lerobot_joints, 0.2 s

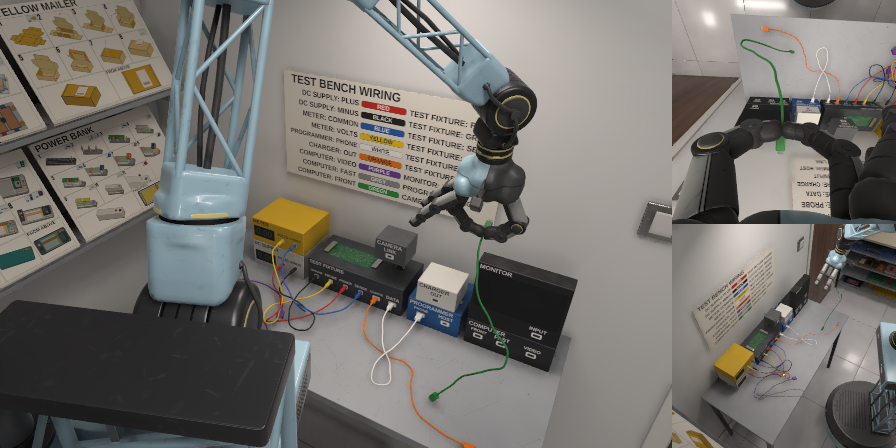R joints -2 19 -57 119 30 45 -141, 461 -394 456, 17 -6 -98, 37 93 0, 0, tips 0 -14 158, 30 123 158, 0 6 160, -30 125 156. Torso joints 677. Base. Camera -403 -237 975, 85 12 -52, 15 -99 2
{"j1.pos": -2.2, "j2.pos": 18.7, "j3.pos": -56.9, "j4.pos": 119.5, "j5.pos": 30.4, "j6.pos": 45.0, "j7.pos": -141.0, "grip.pos": 0, "thumb_x.pos": 0.0, "thumb_y.pos": -13.8, "thumb_z.pos": 158.0, "index_x.pos": 30.3, "index_y.pos": 123.2, "index_z.pos": 157.6, "middle_x.pos": 0.0, "middle_y.pos": 5.8, "middle_z.pos": 160.3, "ring_x.pos": -30.3, "ring_y.pos": 125.4, "ring_z.pos": 155.9, "t1.pos": 677.2, "forward.pos": 0.0, "left.pos": 0.0, "turn_left.pos": 0.0}

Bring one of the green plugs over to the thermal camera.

{"j1.pos": -5.3, "j2.pos": 20.0, "j3.pos": -55.1, "j4.pos": 124.6, "j5.pos": 33.6, "j6.pos": 38.5, "j7.pos": -140.8, "grip.pos": 0, "thumb_x.pos": 0.0, "thumb_y.pos": -8.3, "thumb_z.pos": 154.7, "index_x.pos": 30.3, "index_y.pos": 122.6, "index_z.pos": 158.1, "middle_x.pos": 0.0, "middle_y.pos": -3.9, "middle_z.pos": 154.6, "ring_x.pos": -30.3, "ring_y.pos": 125.7, "ring_z.pos": 155.6, "t1.pos": 677.1, "forward.pos": 0.0, "left.pos": 0.0, "turn_left.pos": 0.0}
